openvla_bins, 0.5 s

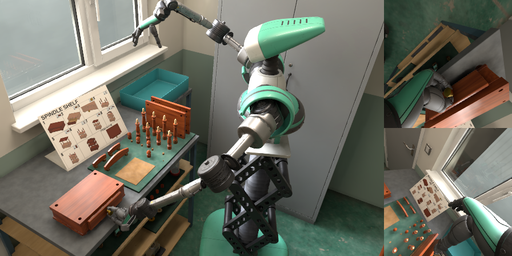R -205 -384 1497, -3 83 56, -99 -10 10, 96, tips 15 -12 123, 21 106 124, 4 106 125, -13 107 122, -28 104 102. L -340 346 1349, -86 -25 44, -3 -84 -54, 4, tips 13 -35 123, 20 -61 125, 7 -45 69, -10 -42 62, -22 -41 55. Base. Camera 1112, 3 -82 -57

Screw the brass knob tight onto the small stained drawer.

128 128 128 128 128 128 255 128 128 128 128 128 128 128 128 128 128 128 128 128 128 128 128 128 128 128 128 128 0 121 137 131 134 120 132 128 128 128 128 128 128 128 128 128 128 128 128
